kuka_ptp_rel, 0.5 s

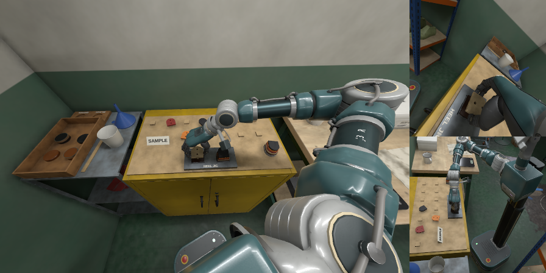R joints 101 72 -117 126 94 -40 -18, 405 -148 76, -1 -1 -100, 40 92 -1, 46, tips 15 17 125, 23 77 125, 7 78 125, -10 42 56, -22 42 51. Torso joints 744. Base. Head -27 51. Camera 120 -39 560, 56 -28 -78, -45 -89 0

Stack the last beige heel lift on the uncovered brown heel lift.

PTP_REL {A1 -1.55, A2 -0.43, A3 -0.51, A4 -0.48, A5 -1.40, A6 1.47, A7 0.06}
GRIP(30.8)
